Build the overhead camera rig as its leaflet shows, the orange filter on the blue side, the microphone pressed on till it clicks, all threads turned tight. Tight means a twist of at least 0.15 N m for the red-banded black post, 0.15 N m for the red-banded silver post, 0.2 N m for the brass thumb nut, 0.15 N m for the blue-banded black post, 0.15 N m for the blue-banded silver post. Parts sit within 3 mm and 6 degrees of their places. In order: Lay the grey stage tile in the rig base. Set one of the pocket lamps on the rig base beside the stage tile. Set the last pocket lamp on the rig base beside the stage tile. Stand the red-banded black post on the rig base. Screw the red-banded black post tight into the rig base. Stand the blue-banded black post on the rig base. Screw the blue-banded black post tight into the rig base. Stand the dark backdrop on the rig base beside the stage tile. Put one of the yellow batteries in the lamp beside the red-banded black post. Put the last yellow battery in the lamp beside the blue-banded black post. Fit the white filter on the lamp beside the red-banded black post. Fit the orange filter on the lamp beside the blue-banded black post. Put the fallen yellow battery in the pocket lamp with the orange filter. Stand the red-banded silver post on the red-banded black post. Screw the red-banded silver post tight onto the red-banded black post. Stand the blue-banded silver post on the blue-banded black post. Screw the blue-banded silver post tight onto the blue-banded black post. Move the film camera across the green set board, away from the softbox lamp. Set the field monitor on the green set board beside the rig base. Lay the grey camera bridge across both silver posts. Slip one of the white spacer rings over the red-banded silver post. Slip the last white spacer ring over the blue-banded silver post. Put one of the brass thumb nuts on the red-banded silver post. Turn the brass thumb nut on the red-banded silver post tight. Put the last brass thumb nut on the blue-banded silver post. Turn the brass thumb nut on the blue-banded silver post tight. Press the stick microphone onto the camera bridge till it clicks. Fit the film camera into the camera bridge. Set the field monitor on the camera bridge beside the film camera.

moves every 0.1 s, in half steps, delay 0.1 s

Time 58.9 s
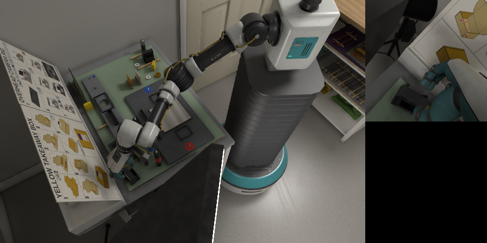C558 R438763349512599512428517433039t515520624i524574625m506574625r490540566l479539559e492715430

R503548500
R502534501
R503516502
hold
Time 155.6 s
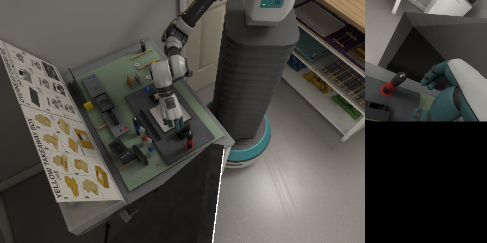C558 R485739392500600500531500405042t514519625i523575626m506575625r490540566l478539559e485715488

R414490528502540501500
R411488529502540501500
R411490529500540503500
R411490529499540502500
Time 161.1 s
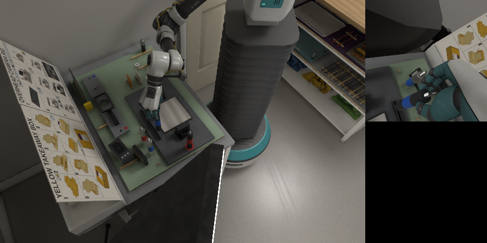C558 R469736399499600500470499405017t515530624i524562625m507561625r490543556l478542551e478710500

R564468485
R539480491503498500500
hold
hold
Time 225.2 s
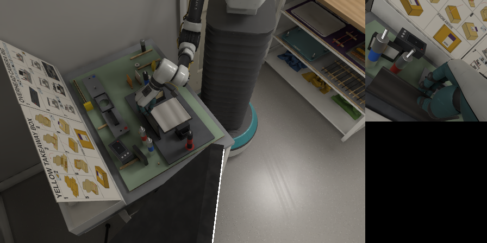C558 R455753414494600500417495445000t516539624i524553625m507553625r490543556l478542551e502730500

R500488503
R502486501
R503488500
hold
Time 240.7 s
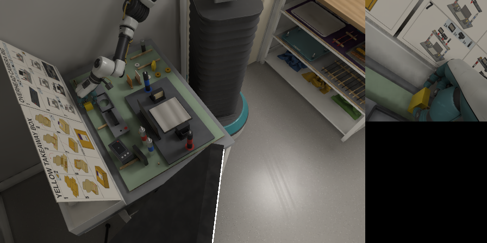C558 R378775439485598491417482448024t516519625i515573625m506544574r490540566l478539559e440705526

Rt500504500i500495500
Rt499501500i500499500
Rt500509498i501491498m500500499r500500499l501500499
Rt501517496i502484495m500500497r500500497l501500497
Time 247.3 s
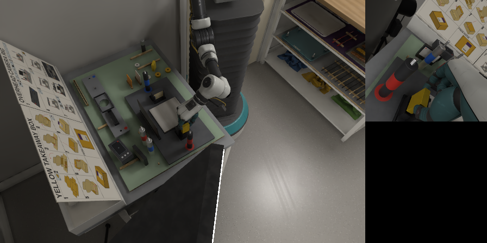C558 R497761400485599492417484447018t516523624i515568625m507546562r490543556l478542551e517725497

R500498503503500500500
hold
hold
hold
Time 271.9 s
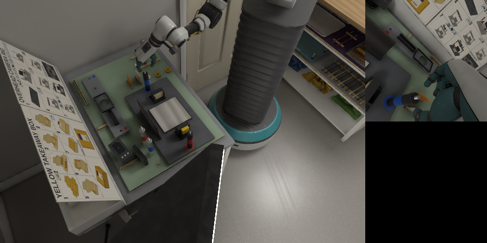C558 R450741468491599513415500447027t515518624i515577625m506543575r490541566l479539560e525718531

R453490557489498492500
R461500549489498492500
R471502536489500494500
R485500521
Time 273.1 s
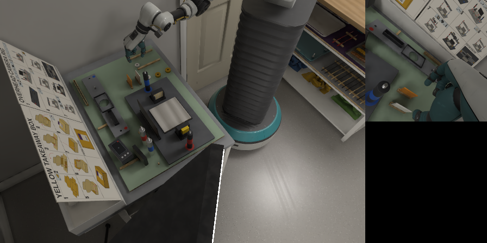C558 R438740481498600502416499446035t515513625i516583626m506543582r490541566l479539560e513715549

Rt501481499i506517499m501554537
Rt500487498i505508499m502543515
Ri503504499m502525502
Rm500512499
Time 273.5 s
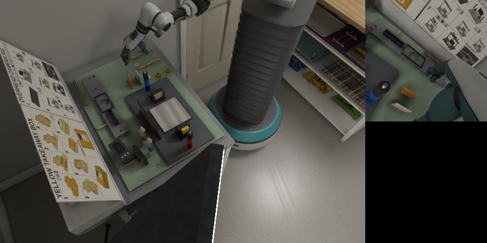C558 R438740481498600502416499446096t515489624i523603625m506598626r490541566l479539560e513715549

hold
R498508506t500511501i500486501m500489500
R491530516497500498500m500488500
R487556520t500514501i500488500m500489500
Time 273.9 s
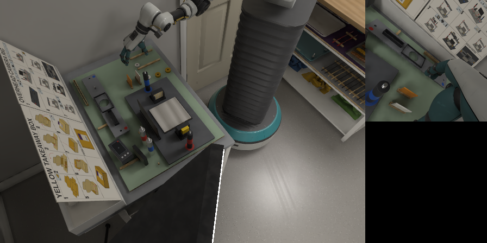C558 R438741482498600502416499446087t515495624i523596626m506599626r490541566l479539560e513715549

R486578519497500498500t500511500i500490500m500489500
R492584511497498498500t500512500i500489500m500488500
R497576508t500512500i500489500m500488500
R502550504t500511500i500489500m500488500
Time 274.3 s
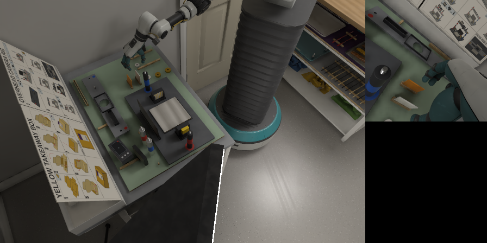C558 R435757485500600500417500445058t515510625i523582626m506584626r490541566l479539560e514716552

R504522501t500510500i500488500m500488500
Rt500509500i500488500m500487500
Rt500510500i500494500m500494500
Rt500504500i500496500m500495500
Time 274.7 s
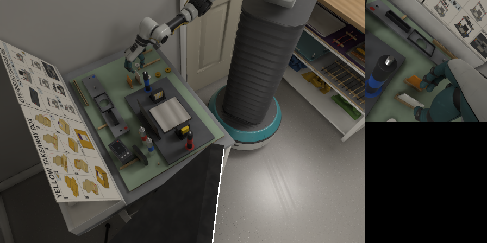C558 R435762485500600500417500445030t515522625i523567626m506568626r490541566l479539560e516718552

Rt500505500
Rt500504499i500496499m500496499l500500499
Rt500501499i500499499m500499499
Rt500501500i500501500
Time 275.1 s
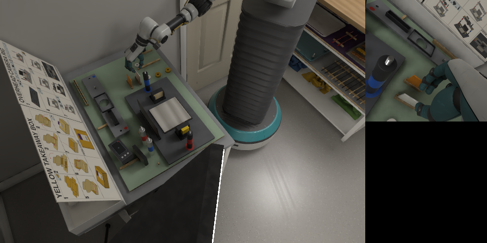C558 R435762485500600500417500445020t515528624i523563625m506564625r490541566l479539559e516718552

hold
Rl500500501
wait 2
R502514501
R502534501500502500500
R504544501
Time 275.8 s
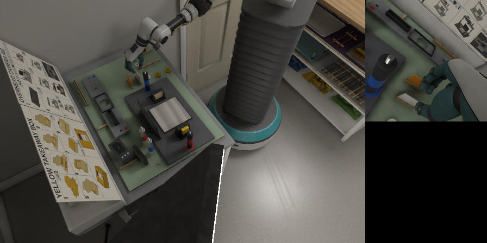C558 R435764485500600500417500445021t515529625i523565625m506565625r490541566l479539560e516718552

R503538500
R502522501
hold
hold
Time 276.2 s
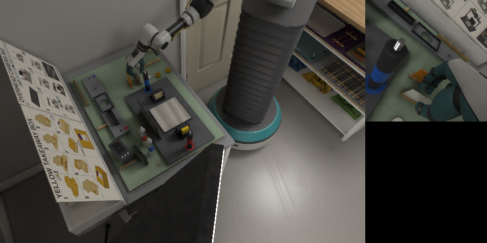C558 R435771485500600500416500446021t515529625i523565626m506565625r490541566l479539560e517719549

Rt500505500i500495500m500496501
hold
Rt500505500i500494500m500495500
Rt500505500i500494500m500494500
Rt500505500i500494500m500494500
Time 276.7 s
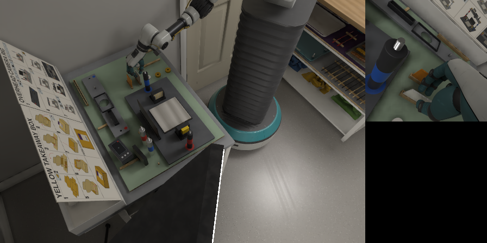C558 R435771485500600500416500446012t515534625i524560626m506561626r490541566l479539560e518719550

Rt500505500i500494500m500494500
Rt500505500i500494500m500494500
Ri500498499m500497499
R504496501t501509496i499495497m500496497r500500499l500501499
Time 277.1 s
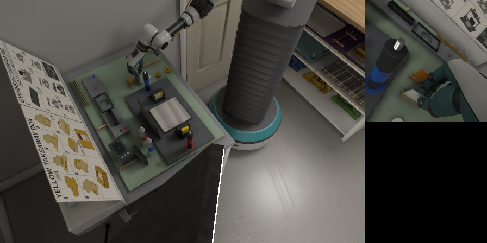C558 R435771485500600500416500446001t515538625i524554627m506554626r490541566l479539560e518719550

Rt502517493i498492496m499493495r500500497l501500497
Rt502522490i497489494m499490494l501500497
Rt502520491r499500497l501500497
Ri497488495r499500497l500500497
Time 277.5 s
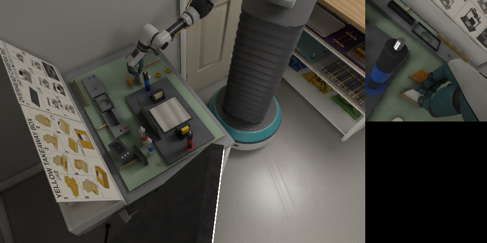C558 R435771485500600500416500446000t515540624i524553626m506553625r491541564l479539557e518719550

Rr500500497
Rt502520492r500500497l500500498
Rr500501497l500501498
R503484500
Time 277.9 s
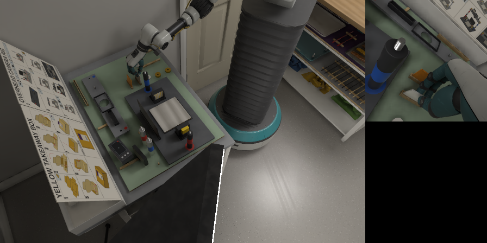C558 R435771485500600500416500446000t515540624i524553625m506553625r490540560l479539554e518719550

R504460501
R502432501m499491496r500501498l500501498
R503410502
R502396501
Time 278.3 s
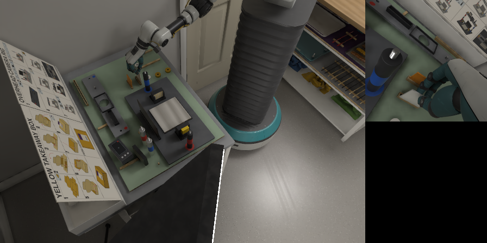C558 R435765485500600500416500446000t515540624i524553625m506553625r490542558l478540552e516718551

R503388500t503520492m500490495r500501499l500501499
R503386500500498500500
R506384499
R518392493500490500500
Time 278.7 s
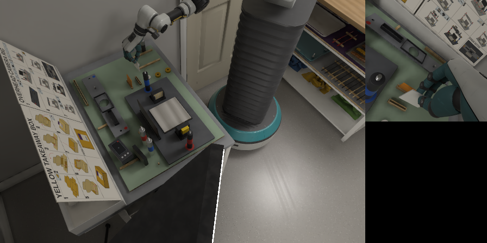C558 R435744485500600500416500445000t515540624i524553625m506554625r490543556l478542551e511714554

R533404482500480500500
R549436474500470500500
R558470468497464500500
R562508466497462500500
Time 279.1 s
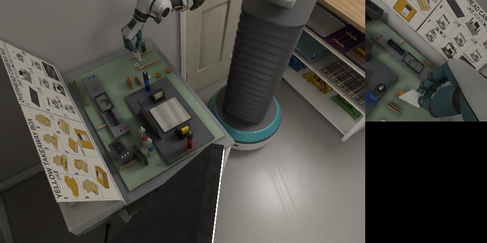C558 R440726482499600500423499436000t515540624i524553625m506554625r490543556l478542551e507710553

R562528466497462500500
R562534464498462499500
R562536464500462500500
R563536465499460502500
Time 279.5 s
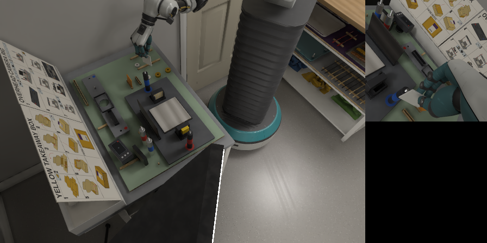C558 R452730475500600498443498418000t515540624i524553625m506554625r490543556l478542551e511714554

R563538465497460500500
R563538465497460500500
R563536465497462500500
R562536466497462500500
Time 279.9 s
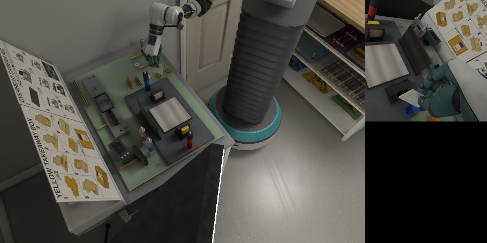C558 R464738468499600497467497406000t515540624i524553625m506554625r490543556l478542551e516718551

R559534467499464502500
R554530471499466502500
R546524475500472500500
R529516484498482499500
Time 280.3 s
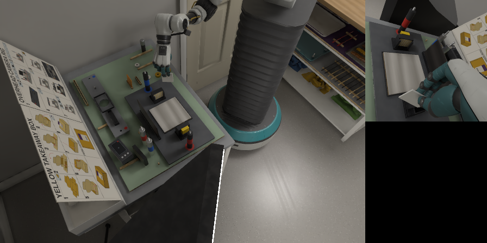C558 R476745461499600496492496400000t515540624i524553625m506554625r490543556l478542551e523722547

R516506492498492499500t504520492
hold
hold
hold
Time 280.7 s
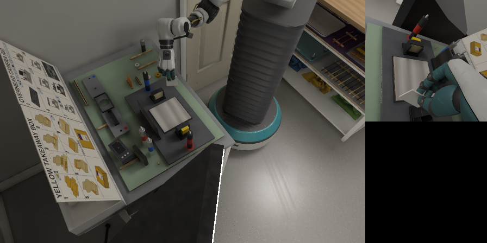C558 R480748459500600495500495400000t516540624i525553625m506554625r490543556l478542551e524723545

B502499505
B506495518
B512490536
B518486552
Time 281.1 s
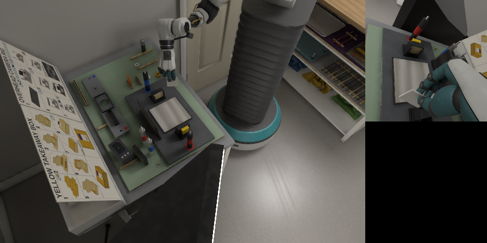C558 R481748456500600495502495400000t516540624i525553625m506554625r490543556l478542551e523723543

B522484561
B523484564
B520485557
R507494500 B515489543
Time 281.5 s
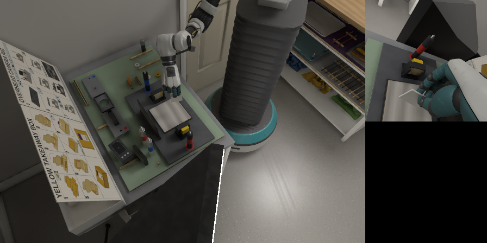C558 R487748431502600495518495402000t516540624i525553625m506554625r490543556l478542551e515723524

B508494523
hold
hold
hold
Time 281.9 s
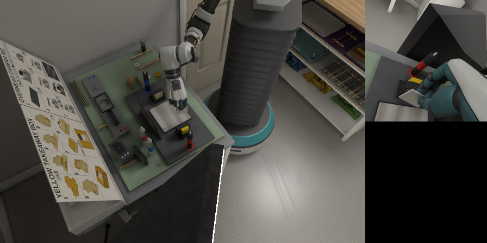C558 R492748419502600496526496404000t516541624i525553625m506554625r490543556l478542551e513723514

hold
hold
hold
hold
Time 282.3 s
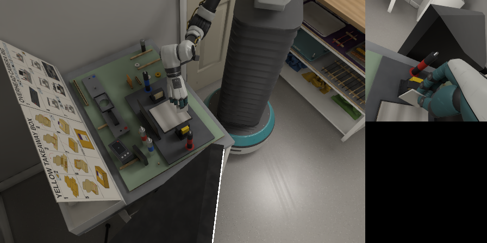C558 R492748420502600496526495404000t516540624i525553625m506554625r490543556l478542551e513723514

hold
hold
hold
R502496491500494500500
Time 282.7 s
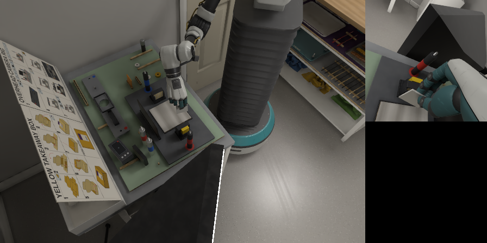C558 R492748420502600496526495404000t516540624i525553625m506554625r490543556l478542551e513723514

R501496481500486500500
R501496471500476500500
R502498467499470502500
R503496462497468500500i496488495
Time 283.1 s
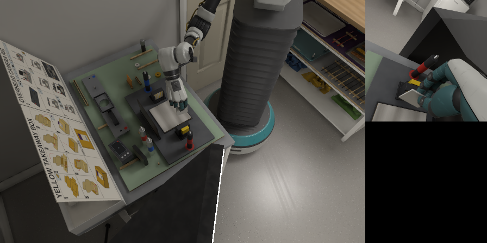C558 R492748416502600496534496406000t516540624i525553625m506554625r490543556l478542551e513720510

R503494462497470500500
R503494470499474502500
R502494477499480502500
R504496488500488500500
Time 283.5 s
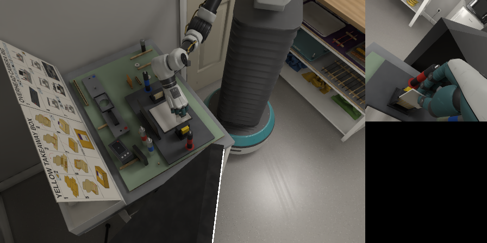C558 R492748409503600495553495415000t516541624i523553626m506553625r490543556l478542551e513714499

hold
hold
hold
R499506504499504502500
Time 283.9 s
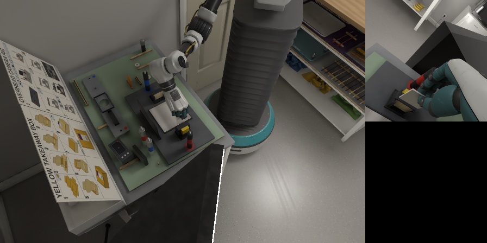C558 R492748407503600496558495418000t516541624i523553626m506553625r490543556l478542551e513711496

R498516506499506502500
R501524506499506502500
R502520501499504502500
R506512499
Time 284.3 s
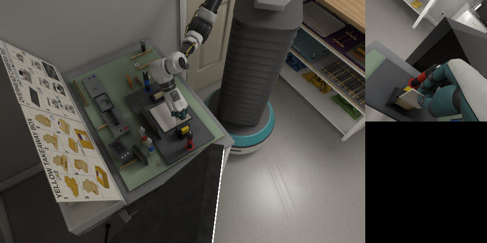C558 R492751408502600495555495417000t516541624i523553626m506553625r490543556l478542551e513713497

hold
hold
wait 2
R502498501
R502500501
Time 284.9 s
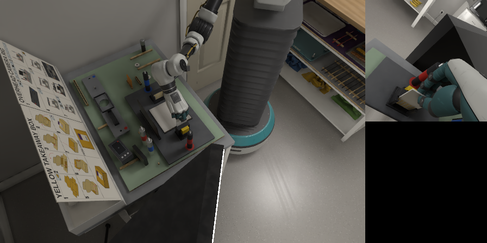C558 R492753407502600495555495416000t516541624i523553626m506553625r490543556l478542551e514713497

R502504501
R503506502
R503508502
R503508502
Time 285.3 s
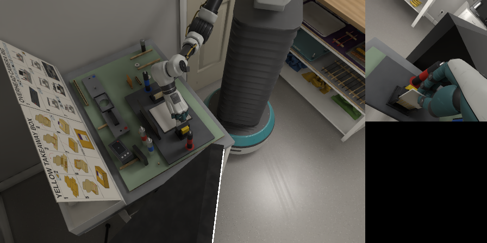C558 R492754407502600495555495416000t516541624i523553626m506553625r490543556l478542551e514713497

R503508502
R504508501
R503510500
R502510501
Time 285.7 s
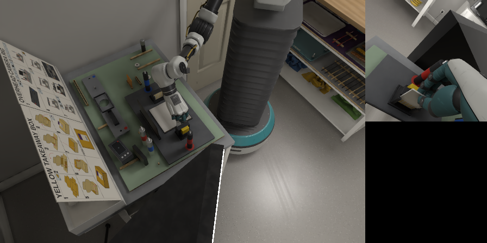C558 R492757407502600495555495416000t516541624i523553626m506553625r490543556l478542551e515714497

R502508501
R503508502
R503508502
R503508502
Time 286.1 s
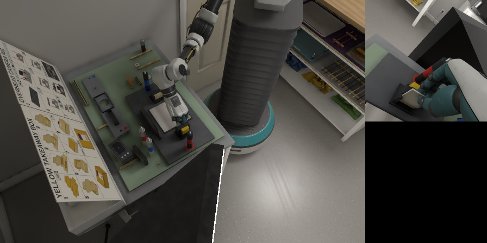C558 R492759407502600495555495416000t516541624i523553626m506553625r490543556l478542551e515714497

R502508501
R502508501
R503508502
R504508501
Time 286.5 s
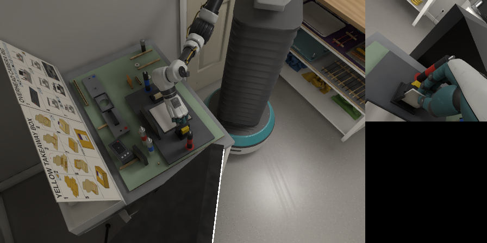C558 R492762407502600495555495416000t516541624i523553626m506553625r490543556l478542551e515714497

R503510502
R502506501
R502502501
hold
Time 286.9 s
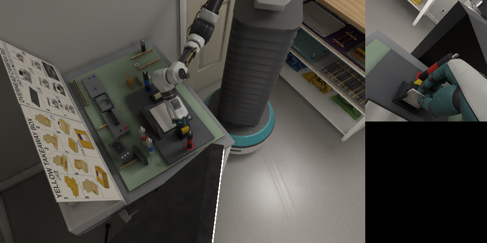C558 R492764407502600495555495416000t516541624i523553626m506553625r490543556l478542551e516714497

hold
hold
Rt501510497i499494498m499495498
Rt500499500i500499500m500499500
Rt500498500i500502500m500502500
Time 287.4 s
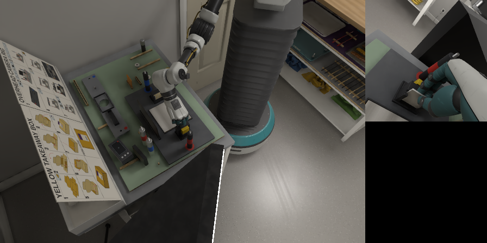C558 R492764407502600495555495416000t515540624i524554626m506554626r490543556l478542551e516714497

Rt500496500i500504500m500504500
Rt500495499i500507499m500507499r500499502l500499501
Rt500496500m500505500r500497503l501498505
Ri500503500r500498506l500499504
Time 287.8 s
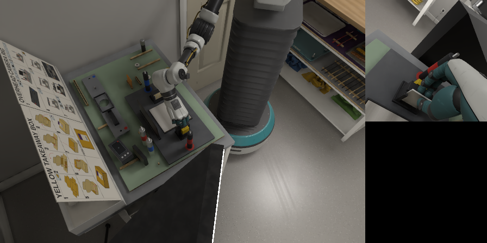C558 R492764407502600495555495416009t515535624i524559625m506559625r490542557l478541551e516714497

Rr500499504l501498504
Rl501499504
Rr500500502l501499504
Rr500500502
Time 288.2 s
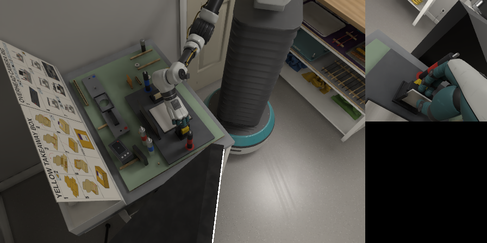C558 R492764407502600495555495416012t515533624i524561626m506561625r490540562l479539557e516714497

Rr500500502
Rr500500502
R503494502t500495500i500504500m500504500r500500502
R503474502
R503448502
R502418501
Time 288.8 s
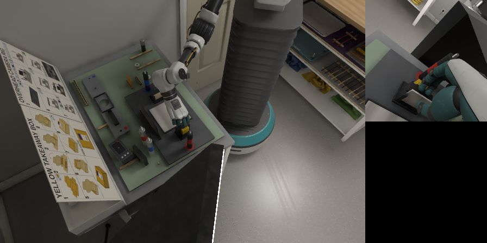C558 R492763407502600495555495416019t515530624i524564626m506564625r490540566l479539559e516714497

R503400502
R502386501
R502384501
R502384501
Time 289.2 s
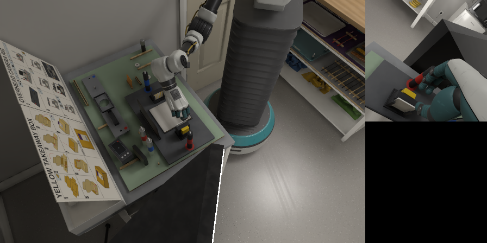C558 R492745407501600494555495416021t515529624i524565626m506565626r490540566l479539559e513712497

R503384502
R503384502
R503384502
R502384501
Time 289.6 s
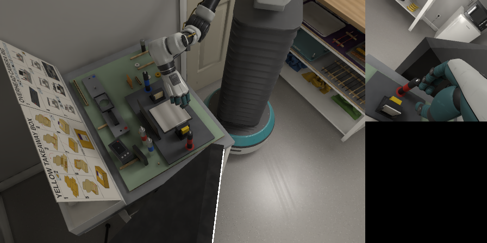C558 R492723407501600495554495416021t515529624i524565626m506565626r490540566l479539559e510706493

R502384501
R502384501
R498388506502502501500
R480402520502510501500
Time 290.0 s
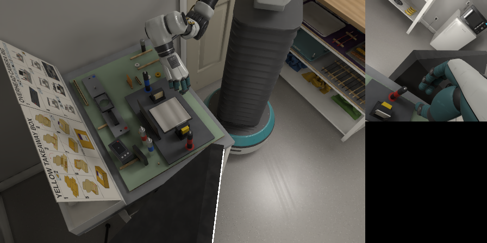C558 R492700407502600495554495416021t515529624i524565626m506565626r490540566l479539559e507696486

R461428536500520500500
R443482550501528498500
R437532555501530498500
R437568555503530500500
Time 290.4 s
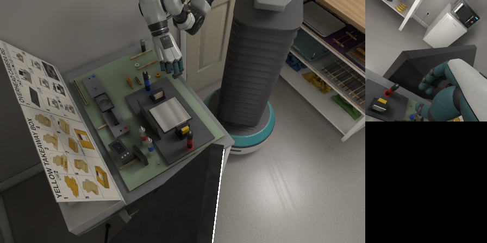C558 R485686413501600495544495410021t515529624i524565626m506565626r490540566l479539559e501690488

R439576552502528501500
R441578549502528501500
R443578550500528500500
R443576550500528500500
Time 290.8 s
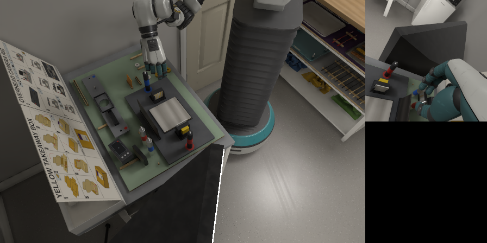C558 R471701423500600496525496403021t515529624i524565626m506565626r490540566l479539559e491699506

R442576552500530500500
R440576550502530501500
R441574553502530501500
R441574556502532501500
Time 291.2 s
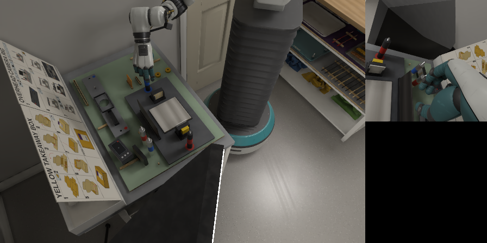C558 R459717433499600497505497400021t515529624i524565626m506565626r490540566l479539559e484701526

R443572557500534500500
R443568560500538500500
R448560561500538500500
R450554560502540501500
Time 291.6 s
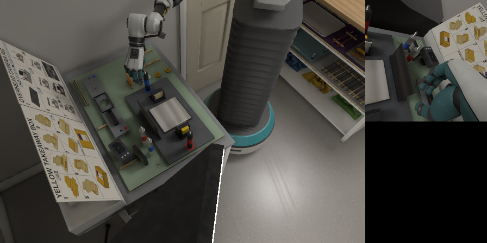C558 R447732444499600498482497402021t515529624i524565626m506565626r490540566l479539559e480698543

R456548559502540501500
R460540557503540500500
R466534557501538498500
R468530556501540498500
